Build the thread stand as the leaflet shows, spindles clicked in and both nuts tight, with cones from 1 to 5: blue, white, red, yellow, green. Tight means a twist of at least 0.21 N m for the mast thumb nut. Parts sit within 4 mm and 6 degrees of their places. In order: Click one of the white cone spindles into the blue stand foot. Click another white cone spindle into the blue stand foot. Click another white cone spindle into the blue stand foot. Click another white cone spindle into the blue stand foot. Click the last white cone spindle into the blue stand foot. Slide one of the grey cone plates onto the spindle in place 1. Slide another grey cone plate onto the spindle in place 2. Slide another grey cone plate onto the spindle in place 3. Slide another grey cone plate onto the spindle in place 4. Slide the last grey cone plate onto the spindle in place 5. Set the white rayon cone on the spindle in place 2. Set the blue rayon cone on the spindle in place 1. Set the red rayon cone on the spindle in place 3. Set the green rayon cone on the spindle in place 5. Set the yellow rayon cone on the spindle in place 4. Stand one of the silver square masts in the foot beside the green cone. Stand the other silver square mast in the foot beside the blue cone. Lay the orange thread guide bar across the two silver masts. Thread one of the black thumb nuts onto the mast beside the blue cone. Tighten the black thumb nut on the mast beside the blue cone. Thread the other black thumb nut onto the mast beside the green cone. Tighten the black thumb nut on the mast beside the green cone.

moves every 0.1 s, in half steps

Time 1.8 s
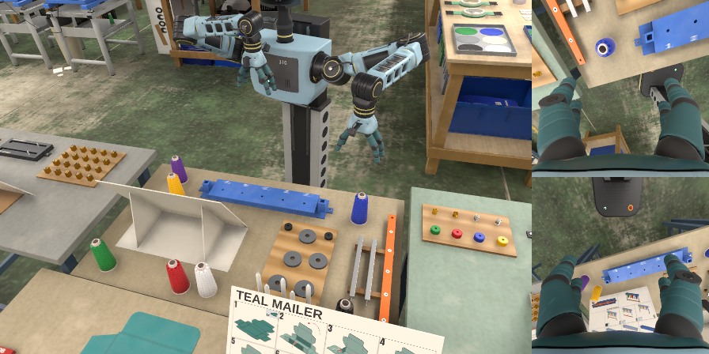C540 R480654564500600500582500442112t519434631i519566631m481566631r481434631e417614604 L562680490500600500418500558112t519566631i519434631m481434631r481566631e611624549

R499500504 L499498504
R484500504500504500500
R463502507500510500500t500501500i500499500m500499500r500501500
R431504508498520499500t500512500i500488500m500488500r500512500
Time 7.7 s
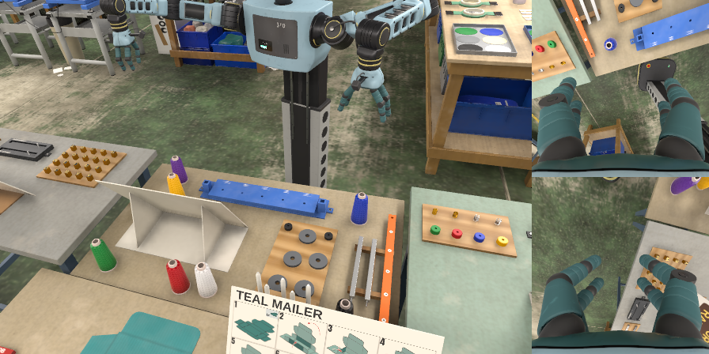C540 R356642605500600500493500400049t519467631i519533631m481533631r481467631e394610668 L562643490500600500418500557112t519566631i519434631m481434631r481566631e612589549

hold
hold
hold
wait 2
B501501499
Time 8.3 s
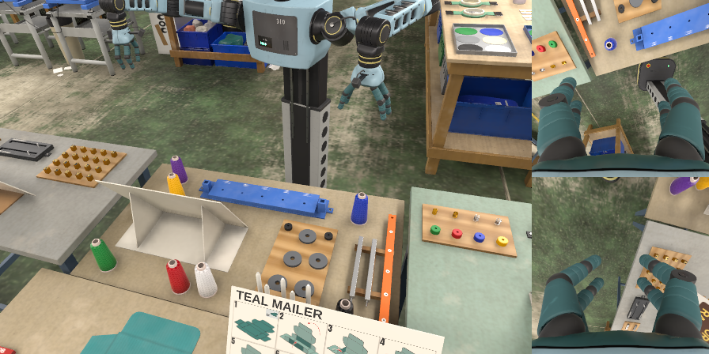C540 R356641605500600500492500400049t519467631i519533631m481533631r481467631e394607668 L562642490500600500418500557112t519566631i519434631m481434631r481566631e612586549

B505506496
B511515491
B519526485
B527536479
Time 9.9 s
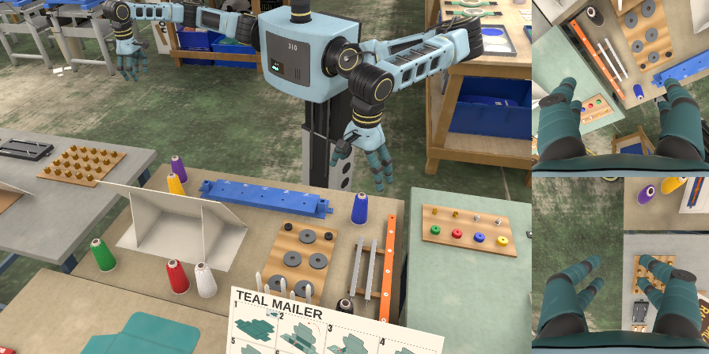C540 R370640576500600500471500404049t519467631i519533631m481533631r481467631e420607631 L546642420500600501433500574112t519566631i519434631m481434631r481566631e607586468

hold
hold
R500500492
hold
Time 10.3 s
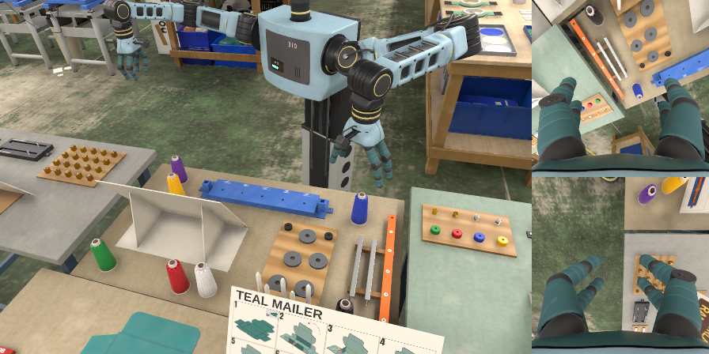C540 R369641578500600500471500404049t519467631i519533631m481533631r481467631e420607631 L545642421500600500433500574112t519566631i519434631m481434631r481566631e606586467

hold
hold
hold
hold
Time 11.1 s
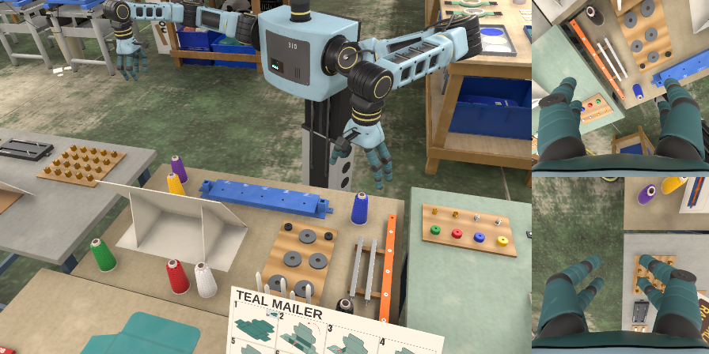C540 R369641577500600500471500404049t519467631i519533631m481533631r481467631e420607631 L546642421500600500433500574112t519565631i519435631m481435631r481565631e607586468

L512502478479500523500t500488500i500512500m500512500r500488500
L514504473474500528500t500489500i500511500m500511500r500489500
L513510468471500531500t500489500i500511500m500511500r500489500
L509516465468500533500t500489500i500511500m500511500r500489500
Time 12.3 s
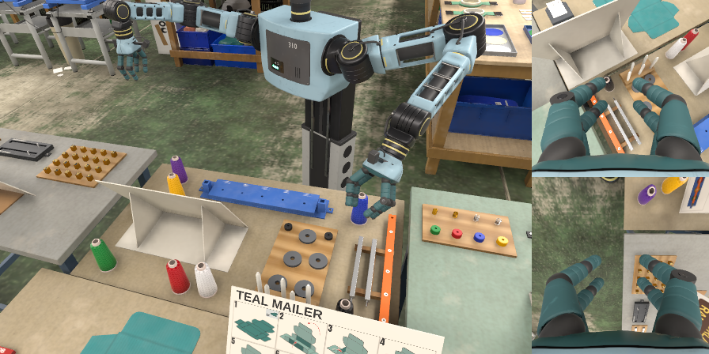C540 R369640577500600500471500404049t519467631i519533631m481533631r481467631e420607631 L544659403448572455434499575032t519523631i519475632m481475632r481525632e619593484

L475600479468500535500t500497499i500503499m500503499r500497499
Re500498500 L472610482470500533500t500493498i500509497m500509497r500491497e493574450
L468618487470500533500t500499500i500502500m500502500r500498500e484590438
L464622488470502533500e468588421
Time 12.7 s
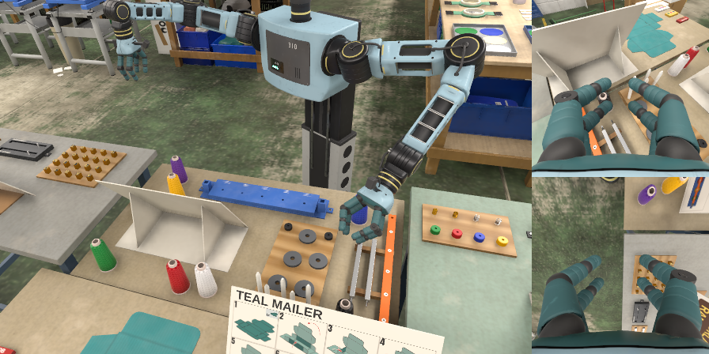C540 R369641577500600500471500404049t519467631i519533631m481533631r481467631e420607631 L538676399435551444434499575020t519518630i519481630m481481630r481519630e618605476

L462626494471502531500t500503501
L461628498471502530500
L462628502471502530500r500501500
L463624507471502531500e362606398
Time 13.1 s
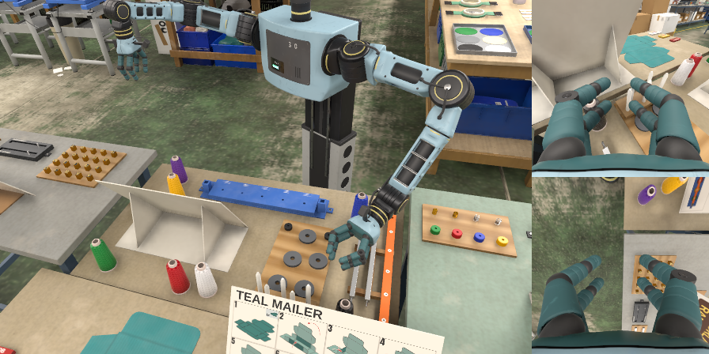C540 R369640577500600500471500404049t519467631i519533631m481533631r481467631e420606631 L531697397426527438435500576025t519521631i519479631m481479631r481521631e604618457

L464616511473500530500e366628435
L465606515478498529500
L466582510484498522500
L468558502488498515500
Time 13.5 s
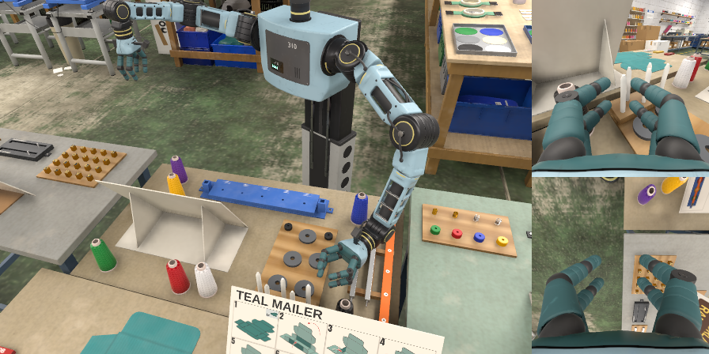C540 R369640577500600500471500404049t519467631i519533631m481533631r481467631e420606631 L525715398423504437437500577025t519521631i519479631m481479631r481521631e583639448

L471536492494498509500
L478522490
L486510492
hold
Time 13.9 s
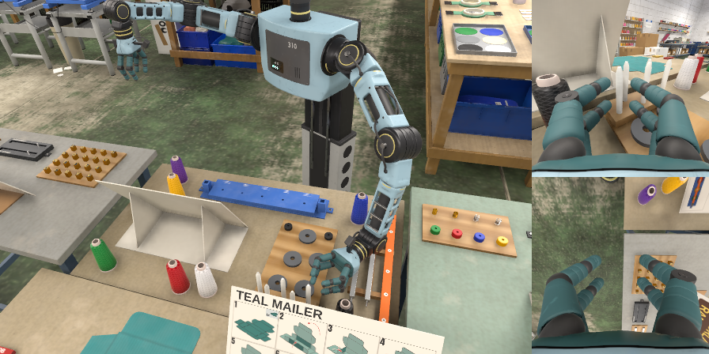C540 R369640577500600500471500404049t519467631i519533631m481533631r481467631e420606631 L521720397423499436436500577025t519521631i519479631m481479631r481521631e576647450

hold
hold
L493500494
L483502485
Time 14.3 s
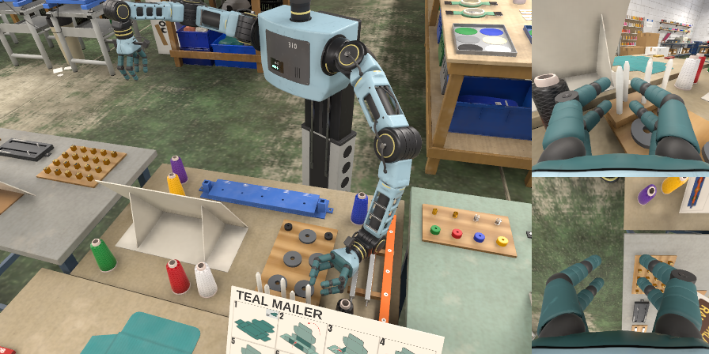C540 R369640577500600500471500404049t519467631i519533631m481533631r481467631e420606631 L521720396423500436436500577025t519521631i519479631m481479631r481521631e576647450

L471502476
L468502473
L473502476501498498500
L479500484t500495500i500506500m500506500r500495500
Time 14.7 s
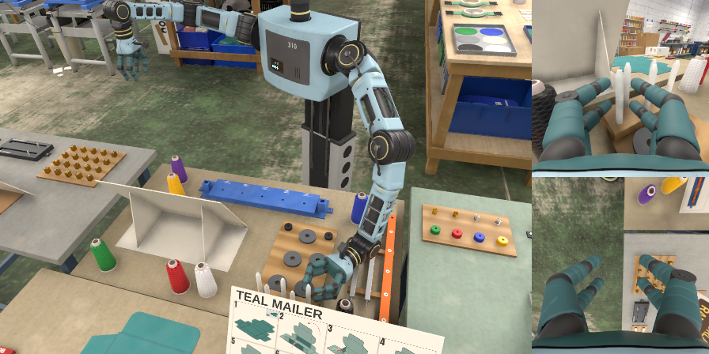C540 R369641577500600500471500404049t519467631i519533631m481533631r481467631e420606631 L515720392423500436436500577025t519521631i519479631m481479631r481521631e572649450

L490500491
Lt500495500i500506500m500506500r500495500
Lt500495500i500506500m500506500r500495500
Lt500495500i500506500m500506500r500495500
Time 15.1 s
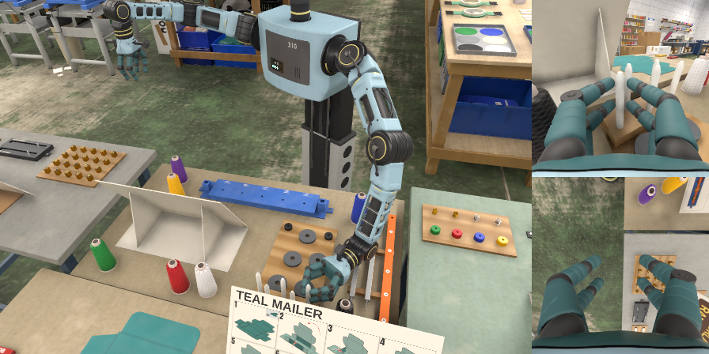C540 R369640577500600500471500404049t519467631i519533631m481533631r481467631e420606631 L514720390424500435435500576013t519515631i519486631m481486631r481516631e571649450

Lt500495500i500506500m500506500r500495500
Lt500499500i500501500m500501500r500495500
Lt500490496i500515493m500515493r500487494
Lt500482491i500528484m500528484r500474486
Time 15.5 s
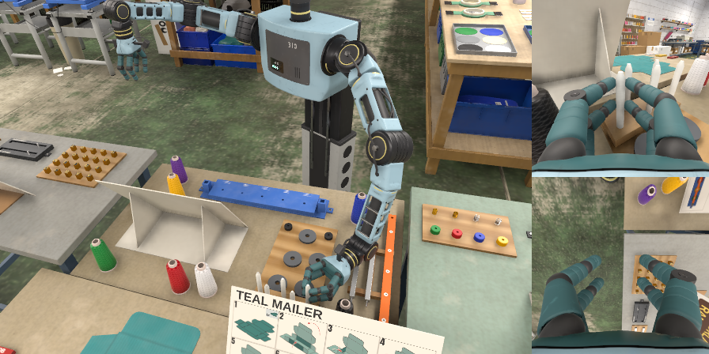C540 R369640577500600500471500404049t519467631i519533631m481533631r481467631e420606631 L514720391424501435435500576009t519513632i519488632m481488632r481513632e571649450

Lt500475485i500537474m500537474r500465476
Lt500476486i500536475m500536475r500466477
Lt500477487
L502496501r500467478
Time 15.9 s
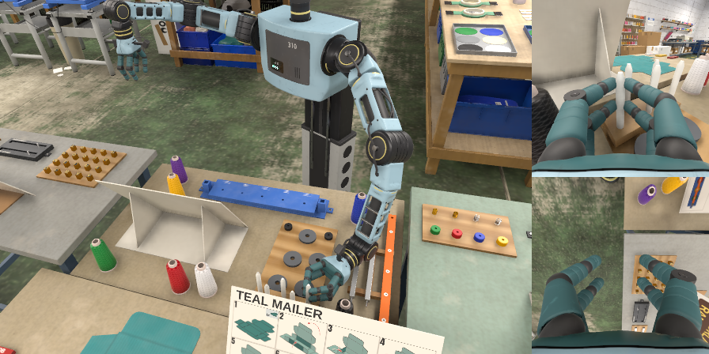C540 R369640577500600500471500404049t519467631i519533631m481533631r481467631e420606631 L514720390424500435435500576006t519511630i519489631m481489631r481511631e571649450

L502488501
L502474501
L501456502
L502444509
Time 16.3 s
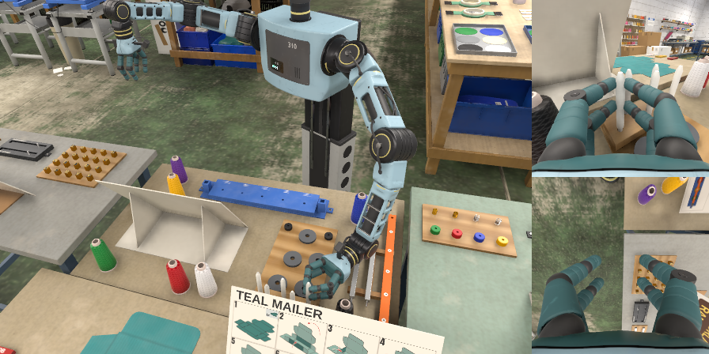C540 R369640577500600500471500404049t519467631i519533631m481533631r481467631e420606631 L514717390424501435435500576006t519511630i519489631m481489631r481511631e574646448

L496440524499502502500
L484446543
L465462569499506502500
L448478592e502486494
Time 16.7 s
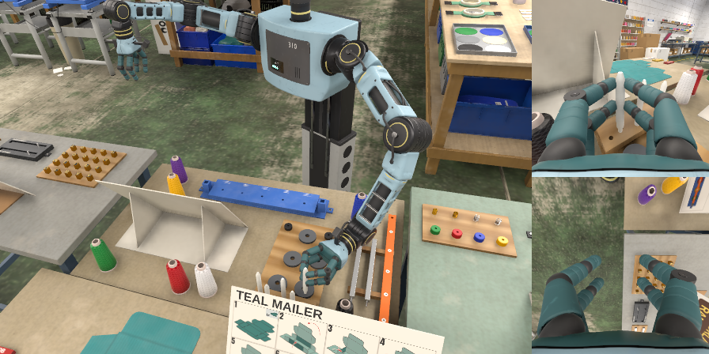C540 R369640577500600500471500404049t519467631i519533631m481533631r481467631e420606631 L511708397423501436436500577006t519511630i519489631m481489631r481511631e581638447

L438492606498508501500e488502497
L434498615498510499500
L433500617500512500500
L435500619500512500500
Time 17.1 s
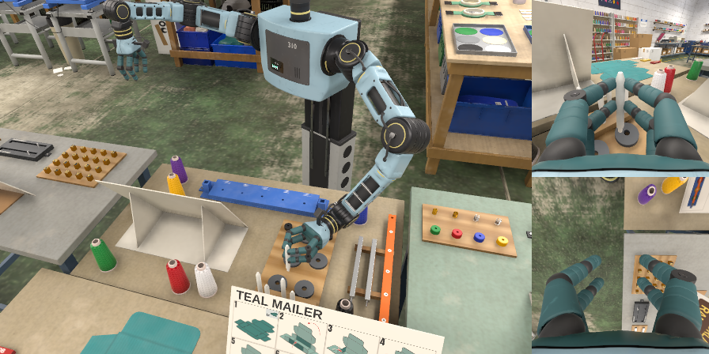C540 R369641577500600500471500404049t519467631i519533631m481533631r481467631e420606631 L500707416420501439439500580006t519511630i519489631m481489631r481511631e579639447

L435500617499512502500
L437502618499512502500e462532502
L435502617499514502500e455534504
L437502618500514500500e453534506
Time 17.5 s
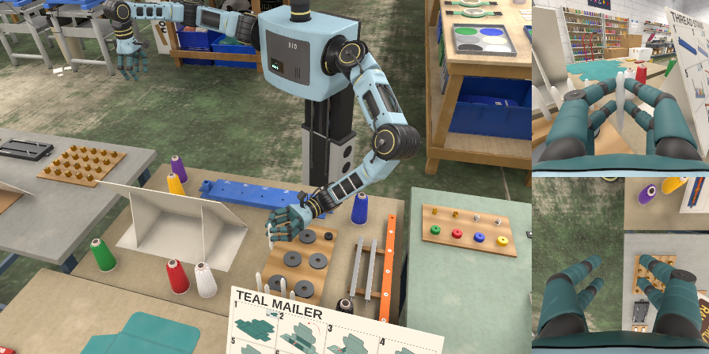C540 R369641577500600500471500404049t519467631i519533631m481533631r481467631e420607631 L488707436417500445445500583006t519511630i519489631m481489631r481511631e573644447

L437500618500514500500
L439500618500514500500
L437500618500516500500
L437502618500516500500
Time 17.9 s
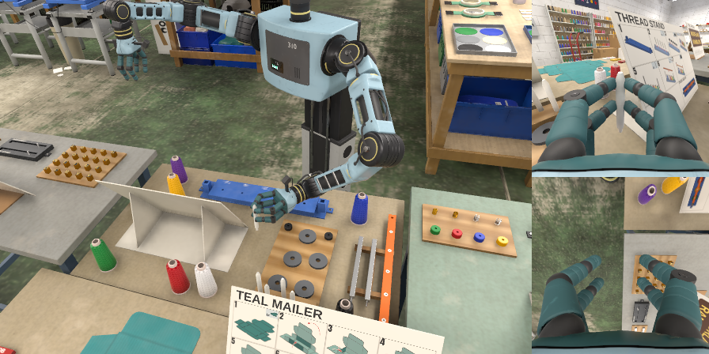C540 R369641577500600500471500404049t519467631i519533631m481533631r481467631e420607631 L477708456412500452452500588006t519511630i519489631m481489631r481511631e565651450

L439502618500516500500
L439502618500516500500e438540531
L440500616500518500500e435538534
L440500616500518500500e434536538
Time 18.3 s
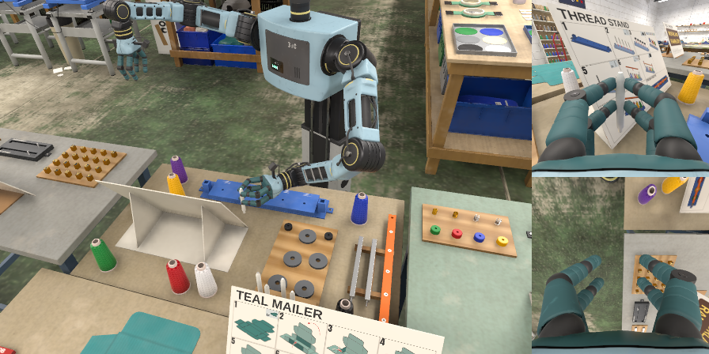C540 R369640577500600500471500404049t519467631i519533631m481533631r481467631e420606631 L466708477408500460460500592006t519511630i519489631m481489631r481511631e555659455

L439502618500518500500
L439502618500518500500
L440502616500520500500t500478488
L440504614502522501500
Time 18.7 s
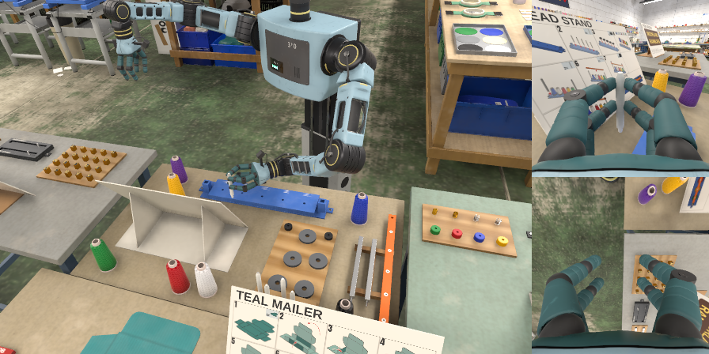C540 R369641577500600500471500404049t519467631i519533631m481533631r481467631e420606631 L454708498405500470470501595006t519511630i519489631m481489631r481511631e544665464

L445508605502522501500
L452510593500520500500e448514546
L467518568501516498500
L480524542501512498500
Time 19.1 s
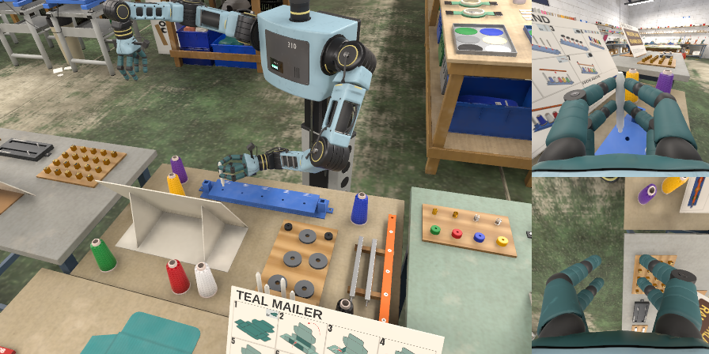C540 R369641578500600500471500404049t519467631i519533631m481533631r481467631e420606631 L445710515402499481481500598006t519511630i519489631m481489631r481511631e535669472

L493526519
L498524506
L502516501
hold
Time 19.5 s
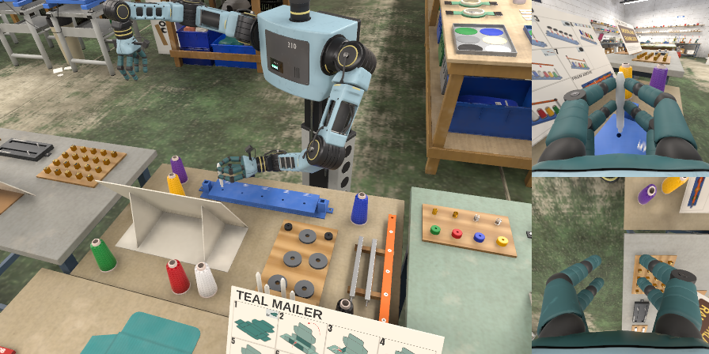C540 R369641577500600500471500404049t519467631i519533631m481533631r481467631e420606631 L444715517401500483483500599006t519511630i519489631m481489631r481511631e534670476

hold
hold
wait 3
L505498497
hold
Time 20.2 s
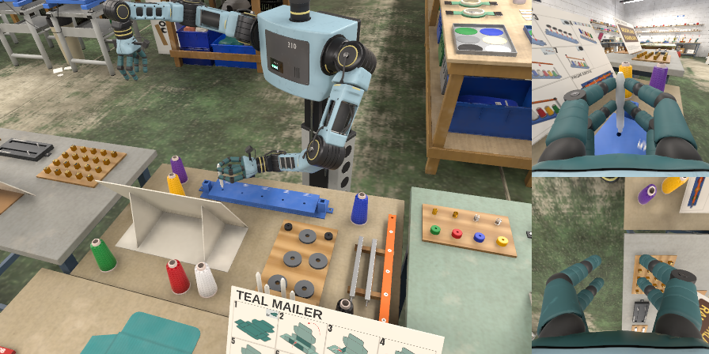C540 R369641577500600500471500404049t519467631i519533631m481533631r481467631e420606631 L444715517401500483483500599006t519511630i519489631m481489631r481511631e534670475

hold
hold
Lt500479489i500536474m500536475
L501502498
L501504498
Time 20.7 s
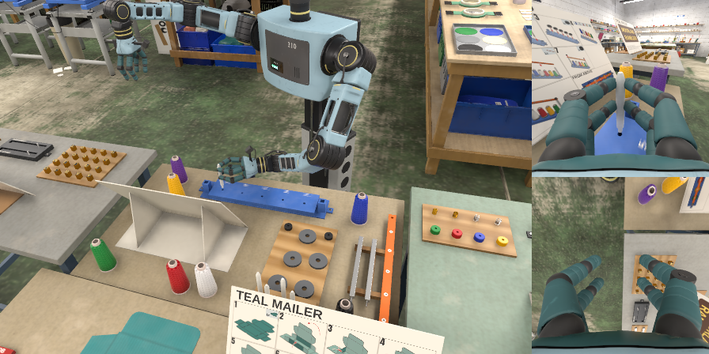C540 R369641577500600500471500404049t519467631i519533631m481533631r481467631e420606631 L444715517401500483483500599006t519511630i519489631m481489631r481511631e534670475

L501506498499500498500
L501506498
L501508498
L502510499
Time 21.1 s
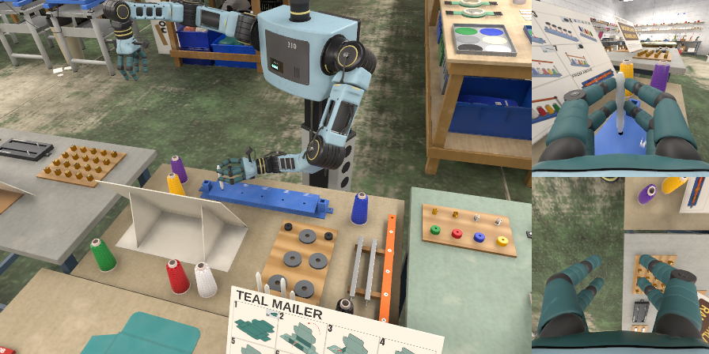C540 R369641577500600500471500404049t519467631i519533631m481533631r481467631e420606631 L443717516401501483483501599006t519511630i519489631m481489631r481511631e534670476

L502510499
L502510501
L502510501
L504512501
